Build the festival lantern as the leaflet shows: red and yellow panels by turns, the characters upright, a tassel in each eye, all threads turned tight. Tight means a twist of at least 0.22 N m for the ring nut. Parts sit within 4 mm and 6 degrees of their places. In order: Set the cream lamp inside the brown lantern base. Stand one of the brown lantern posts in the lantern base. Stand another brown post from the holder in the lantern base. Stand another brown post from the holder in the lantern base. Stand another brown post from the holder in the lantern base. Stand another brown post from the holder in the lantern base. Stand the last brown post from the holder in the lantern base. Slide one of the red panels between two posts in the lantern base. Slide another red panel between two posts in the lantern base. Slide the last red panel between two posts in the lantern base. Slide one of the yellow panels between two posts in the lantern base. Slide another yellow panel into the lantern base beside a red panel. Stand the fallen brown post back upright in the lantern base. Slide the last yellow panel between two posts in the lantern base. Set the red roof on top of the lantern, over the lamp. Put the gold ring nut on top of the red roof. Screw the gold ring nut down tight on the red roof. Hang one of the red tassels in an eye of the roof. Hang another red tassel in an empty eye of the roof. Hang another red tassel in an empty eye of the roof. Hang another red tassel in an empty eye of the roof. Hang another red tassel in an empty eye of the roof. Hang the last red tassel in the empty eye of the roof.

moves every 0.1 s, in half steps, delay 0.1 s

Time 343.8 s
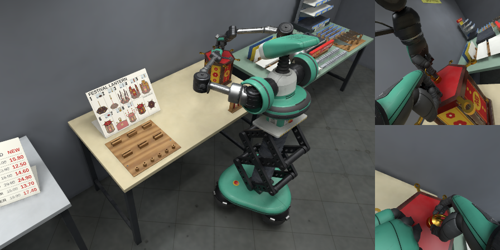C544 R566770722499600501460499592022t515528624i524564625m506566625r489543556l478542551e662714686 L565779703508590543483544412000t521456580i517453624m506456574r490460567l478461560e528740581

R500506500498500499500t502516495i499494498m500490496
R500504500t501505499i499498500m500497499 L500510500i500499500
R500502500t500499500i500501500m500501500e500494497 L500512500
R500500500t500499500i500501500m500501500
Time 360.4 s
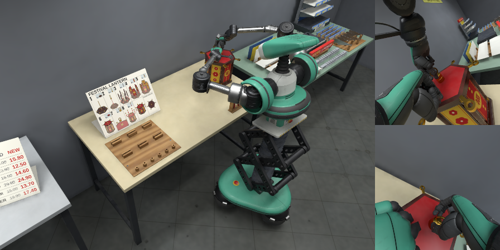C544 R565769722500600500448499586022t516530624i524566625m507567623r490541563l478539557e663713687 L564774701507590543485543411000t521456580i519461621m506456574r490460567l478461560e527737579

R500504500502478501500t500494500m500506501 L432480418492474501500i498492504e476486420
R498488499m500502500r500499501l500500501 L429482416490474500500i499495502e480488418
R501458498m500499500 L429484416490474500500e486488420
R502432497499498502500t500506500i500496500m500495500r500499501 L430484417490474500500e490488419
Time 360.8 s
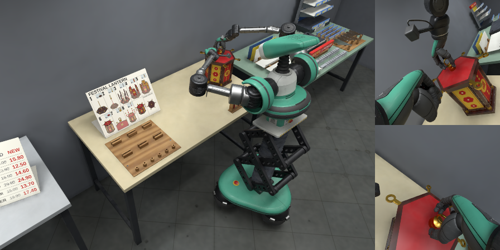C544 R566770722500600501434500575043t515518625i524575625m506577626r490541565l478539559e666715688 L550769685500593538501538407000t521456580i517453624m506456574r490460567l478461560e522733563

R507426485500490500500i500495500m500494500 L432484416490474500500e495492422
R510438467500480500500i500495500m500495500 L430486417490474497500e500496426
R514456453500472500500t500505499m500497499r500500499l500500499 L429484419490474497500e504492427
R519478441500466500500t500500499m500499500r499500500l501500500 L430484417490474497500
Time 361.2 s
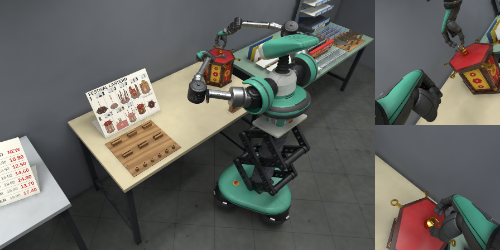C544 R567756719500600500429500571032t515524625i524571625m506571626r490540566l479539560e669711687 L534766668494595531519532407000t521456580i517454624m506456574r490460567l478461560e520732547

R520496436500462500500t500499500 L432486416490474497500
R521504435498460499500 L430484417490474497500
R521510435498462499500 L428486417490474497500
R520514436497462500500e532512505 L428486417491474495500
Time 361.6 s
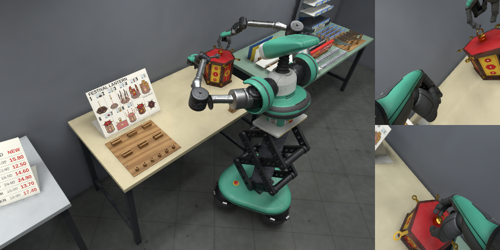C544 R571754706500600501413500549031t515524624i524570625m506570626r490540566l479539560e677712688 L519762650490597524537525411000t521456580i517454624m506456574r490460567l478461560e522731532

R520518436499462502500e529508502 L429484419491474495500
R520520436498462499500 L429484419491474495500
R520522436498462499500 L430486417491474495500
R518520438497462500500 L429484419494474495500
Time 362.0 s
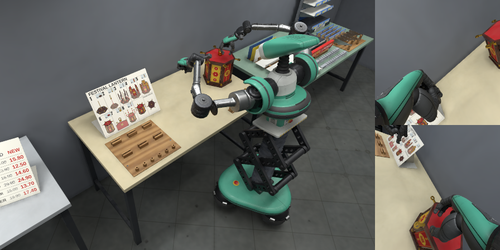C544 R575757693500600501403500523031t515524624i524569625m506570626r490540566l479539560e683714688 L504759633490598516555519418000t521456580i517454624m506456574r490460567l478461560e526733521

R518520438499462502500 L428484417494474495500
R521522438500462500500 L428486417492474494500
R520522436500462500500 L429486419492474494500
R518524438498462499500e506510502 L429484419493474492500
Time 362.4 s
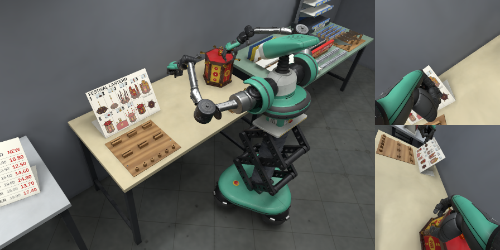C544 R578762679500600501400500496031t515524624i524569625m506570626r490540566l479539560e687718689 L488756615492599509570512429000t521456580i517454624m506456574r490460567l478461560e530734513

R518524438498462499500 L429484416493474492500
R518524438498462499500 L429484416495474493500
R518522438500462500500 L428484417495474493500
R520522439499462502500 L432486421495474493500
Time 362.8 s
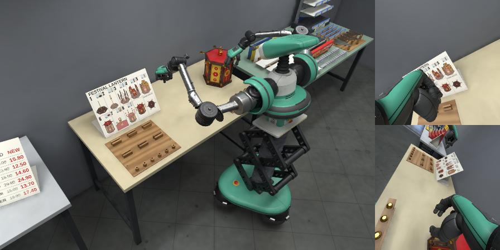C544 R582767668500600501404500471031t515524624i524569625m506570626r490540566l479539560e687721690 L475753600496600504581506442000t521456580i517454624m506456574r490460567l478461560e531735510

R520524439497462500500 L442488434494478495500
R519526441498462499500 L456492450495484496500
R517526440500462500500e482510504 L477494474498492499500
R517528440500462500500e478508503 L493498492
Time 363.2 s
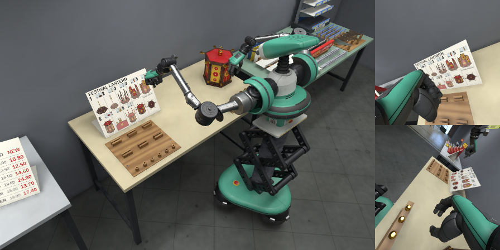C544 R586772653500600500418500443031t515524624i524569625m506570626r490540566l479539560e685725691 L460750584500600500590500457000t521456580i517454624m506456574r490460567l478461560e531734510

R519530441500462500500e475512503
R519532444498462499500e473520505
R516536447498462499500e469522504
R514542453500464500500e472518503
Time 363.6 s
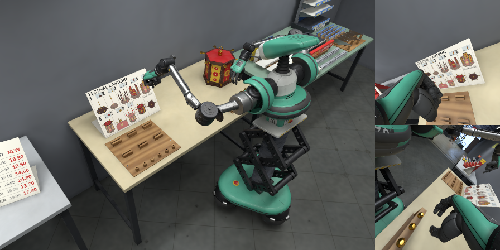C544 R590779640500600501437501422031t515524624i524569625m506570626r490540566l479539560e680727692 L460750583500600500591500458000t521456580i517454624m506456574r490460567l478461560e531734510

R512544466499472502500
R507538478499480502500
R504526488
R502516497
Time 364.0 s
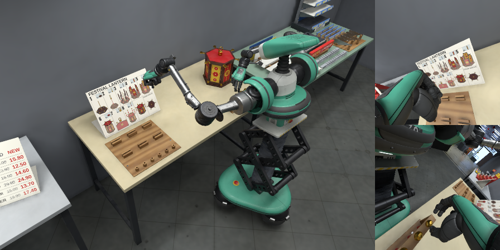C544 R592787633500600500454500411031t515524624i524569625m506570626r490540566l479539560e675732692 L459750583500600500591500458000t521456580i517454624m506456574r490460567l478461560e531734510

R500506500
hold
hold
hold
hold
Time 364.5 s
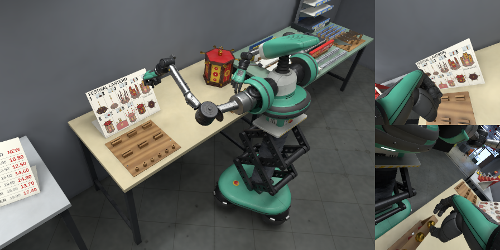C544 R592790632499600500456500410031t515524624i524569625m506570626r490540566l479539560e675733692 L460750583500600500591500458000t521456580i517454624m506456574r490460567l478461560e531734510

hold
L500498500
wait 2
R492518507 L500498500
R487534513t500503500i500497500m500497500
R490544510t500508500i500492500m500491500
R498542503t500505500i500496500m500496500
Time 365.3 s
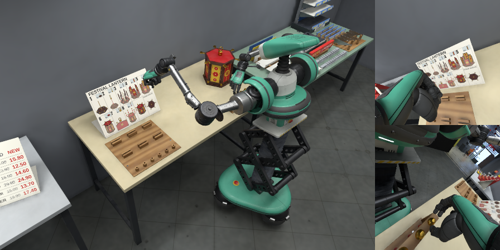C544 R590793633500600500456500410029t515524624i524569625m506569626r490540566l479539560e674735692 L459750583500600500591500458000t521456580i517454624m506456574r490460567l478461560e531734510

R500526500t500506499i500497499m500497499r500501499l500500499
R501508498t501509498i499496499m500496498r501500497l500500497
R500500500500500500500t501507498
Ri500498500m500497499r500500497l501500497
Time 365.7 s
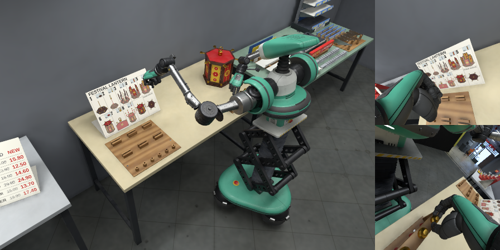C544 R590799634500600500456500410013t516534623i523562625m506563625r490540564l479539558e673738692 L459750583500600500591500458000t521456580i517454624m506456574r490460567l478461560e531734510

Rt500504499i500497499m500496499r500500497l501501497
Rt500505499r500500497
R502494501t500506498i499496499m500495498r500500497l500501498
R502468501t500507498m500494498r500501497l500500498
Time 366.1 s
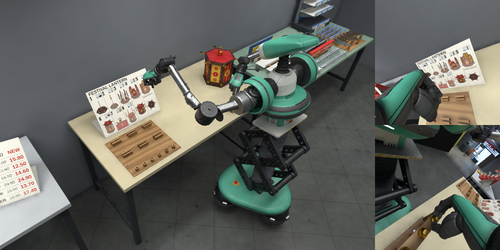C544 R590799634500600500456500410012t515535623i524561625m506563625r490540560l479540554e673738692 L459750583500600500591500458000t521456580i517454624m506456574r490460567l478461560e531734510

R502436501l500501498e506468499
R500410500i500496499r500501498l500501498e504456498
R501396498e501458496
R501392498r499501499l500501499e499460494
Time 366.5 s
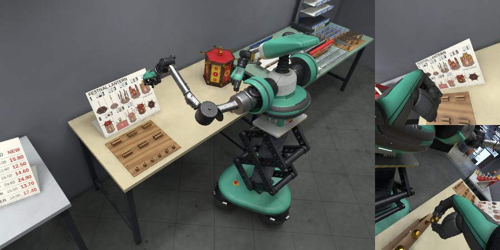C544 R590784634499600500456500410012t515535623i523561625m507562625r491541558l479541552e674732692 L459750583500600500591500458000t521456580i517454624m506456574r490460567l478461560e531734510

R499394502t501508498r499501499e498458493
R493406509501506498500e496458492
R485420519501516498500e501464493
R474438533500526500500i499496499m499494498r500501499e504472495
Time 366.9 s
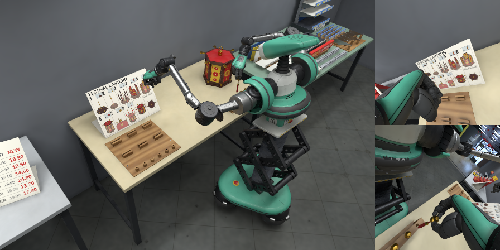C544 R589763635500600501453500412011t515535623i524561625m507562625r490542557l478542551e674724691 L459750583500600500591500458000t521456580i517454624m506456574r490460567l478461560e531734510

R465454544498534499500e504480495
R460466550500536500500e501482496
R458472553500536500500e499480494 L500498500
R457476555500538500500
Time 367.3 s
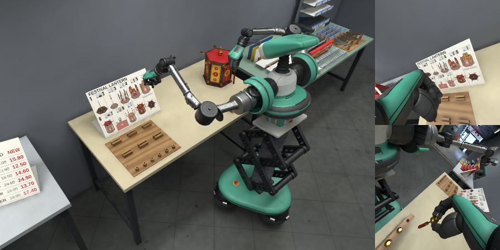C544 R583754643500600500436500423011t516535623i523560625m506561625r490543556l478542551e675719690 L459750583500600500591500458000t521456580i517454624m506456574r490460567l478461560e531734510

R457478555500538500500
R455478557502536501500
R455482557502536501500
R455482557502538501500e487476490
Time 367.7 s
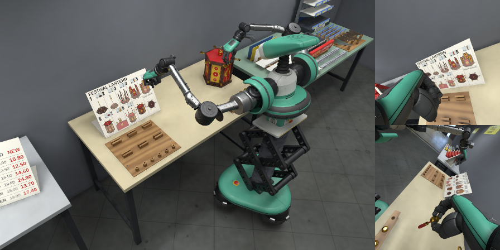C544 R573749657500600500416500446011t516535623i523560625m506561625r490543556l478542551e673715689 L459750583500600500591500458000t521456580i517454624m506456574r490460567l478461560e531734510

R457482555502538501500
R457482555502536501500
R455482557500536500500
R455482557501536498500
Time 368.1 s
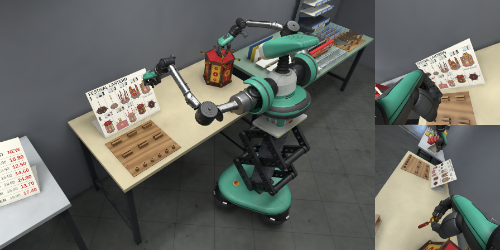C544 R563746668500600500404500471011t516535623i523560625m506561625r490543556l478542551e669711687 L459750583500600500591500458000t521456580i517454624m506456574r490460567l478461560e531734510

R455484557503536500500e471480485
R455486557502538501500e467480484
R455486557502538501500e464480482
R455488557502536501500e462484480
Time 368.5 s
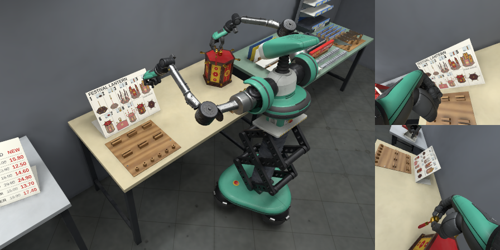C544 R554742681500600499400500498011t516535623i523560625m506561625r490543556l478542551e662708684 L459750583500600500591500458000t521456580i517454624m506456574r490460567l478461560e531734510

R454492558502536501500e456488478
R455498557502538501500
R456506552502536501500
R465516544502530501500
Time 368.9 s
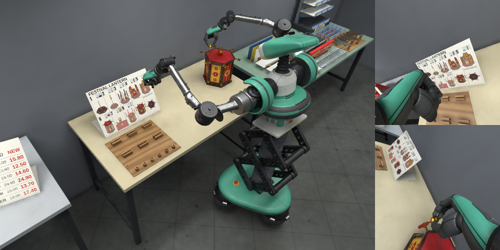C544 R545741693500600500403500525011t516535623i523560625m506561625r490543556l478542551e653705680 L459750583500600500591500458000t521456580i517454624m506456574r490460567l478461560e531735510

R474522533501522498500
R486520517500512500500
R496514505
hold
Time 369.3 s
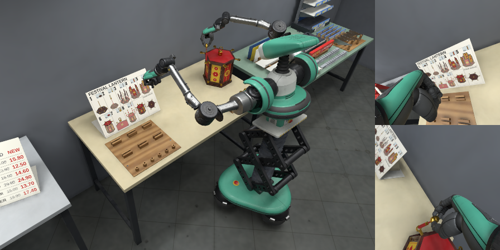C544 R540745699500600499407500537011t516535623i523560625m506561625r490543556l478542551e646707677 L459750583500600500591500458000t521456580i517454624m506456574r490460567l478461560e531734510

hold
Rt499508498
hold
R500500500
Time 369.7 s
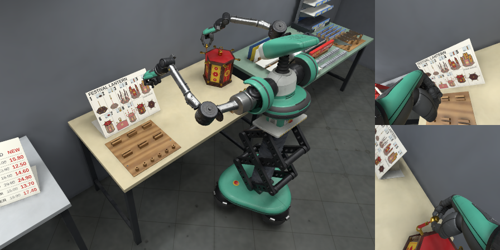C544 R540746699500600500407500537011t515535624i523560625m506561625r490543556l478542551e646707678 L459750583500600500591500458000t521456580i517454624m506456574r490460567l478461560e531734510

hold
hold
R501510508
R499518517
R499518517
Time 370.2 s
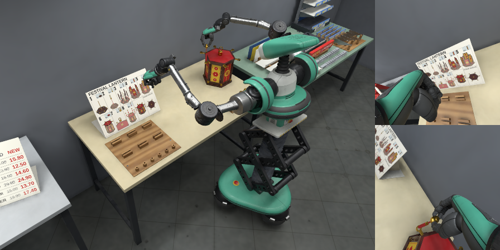C544 R540746699500600500407500537011t515535624i523560625m506562625r490543556l478542551e646708678 L459750583500600500591500458000t521456580i517454624m506456574r490460567l478461560e531734510

R498512509
hold
hold
hold
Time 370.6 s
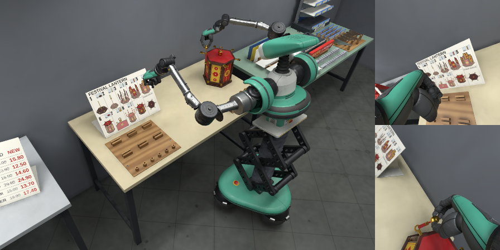C544 R540749702500600500407500537011t515535624i523560625m506562625r490543556l478542551e646710678 L459750583500600500591500458000t521456580i517454624m506456574r490460567l478461560e531734510

hold
hold
R503500500t501508498m500494497
R504502498
R503506500
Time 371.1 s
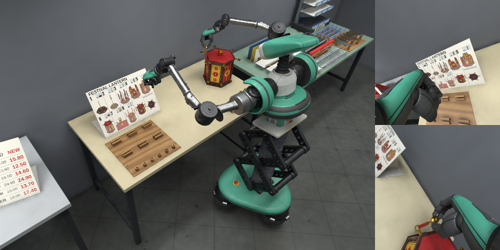C544 R540749702500600500407500537011t515535624i523560625m506562625r490543556l478542551e646710678 L459750583500600500591500458000t521456580i517454624m506456574r490460567l478461560e531734510

R501510498
R500512500
R500516500
R500518500
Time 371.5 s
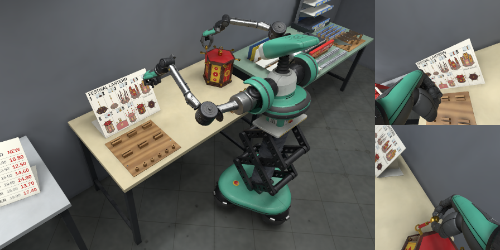C544 R540750701499600500407499537011t515535624i523560625m506561625r490543556l478542551e647710679 L460750583500600500591500458000t521456580i517454624m506456574r490460567l478461560e531734510

Re500494497
R500516503500500497500
hold
Rt501506498i499498499
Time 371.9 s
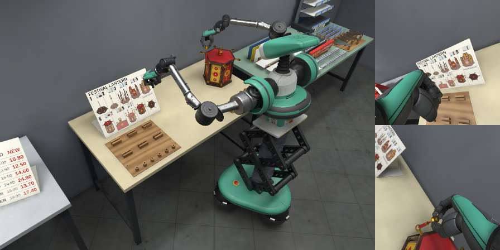C544 R540750701499600500407499537011t515535624i523560625m506561625r490543556l478542551e647709678 L460750582500600500591500458000t521456580i517454624m506456574r490460567l478461560e531734510

R500506500
R500498500
R499494502
R499492502t501508497i500497499
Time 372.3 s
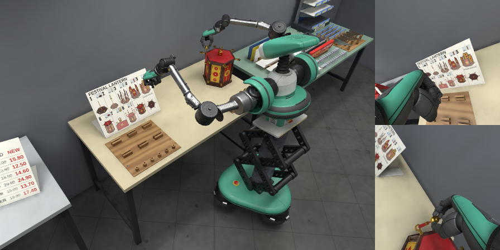C544 R540750701500600500407500537011t515535624i523560624m506561625r490543556l478542551e646709678 L459750583500600500591500458000t521456580i517454624m506456574r490460567l478461560e531734510

hold
hold
hold
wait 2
R503506500
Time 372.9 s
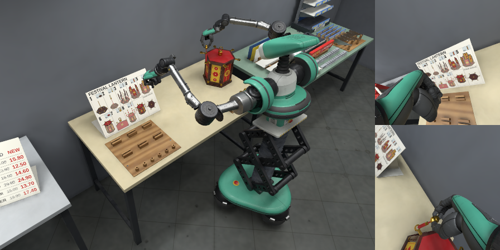C544 R540749701500600500407500537011t515535623i523560624m506561625r490543556l478542551e646708678 L459750583500600500591500458000t521456580i517454624m506456574r490460567l478461560e531734510

R503512500
R503516500
R502514501
hold
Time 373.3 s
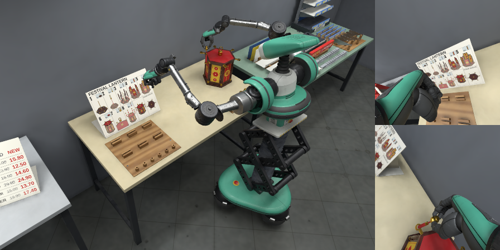C544 R540752701500600500407500537011t515535623i523560624m506561625r490543556l478542551e647709679 L459750583500600500591500458000t521456580i517454624m506456574r490460567l478461560e531734510

R500502500
hold
hold
R502532497
R504568495
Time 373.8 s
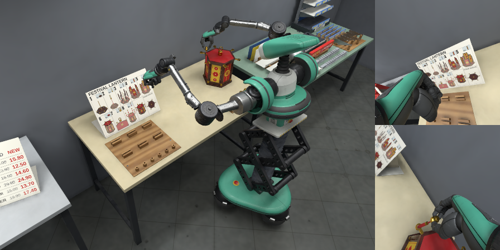C544 R540752702500600500407500537011t515535623i523560624m506561625r490543556l478542551e647710679 L459750583500600500591500458000t521456580i517454624m506456574r490460567l478461560e531734510

R504594495
R502596497e501526511
R504582495
R508580496t500505499i500498500m500497499
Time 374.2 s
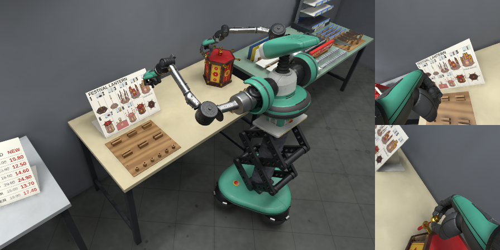C544 R541768701499600501407499537013t515533623i524561625m506561624r490543556l478542551e648714681 L460749582500600500591500458000t521456580i517454624m506456574r490460567l478461560e531734510

R498536503t500502500i500499500m500499500
Rt500499500i500500499m500501500
Ri500502500m500503501
Rt500499499i500503500m500504500
